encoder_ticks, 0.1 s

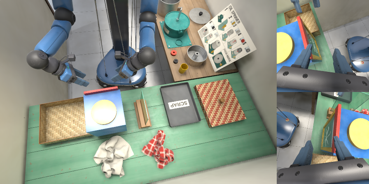R joints 3 28 82 38 -110 67, 589 -111 1089, -2 58 -81, 84 46 30, 56. L joints -2 21 93 42 -105 87, 556 53 1095, 3 -65 -76, -94 24 -24, 56. Torso joints 831. Base. Camera 923 143 1805, -36 4 -93, -2 100 5
2081,2371,2984,2482,801,2811,56,2022,2288,3106,2525,851,3043,56,831,0,0,2048

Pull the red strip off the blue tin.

2075,2414,2917,2517,810,2891,56,2036,2296,3087,2563,883,3126,56,831,0,0,2048
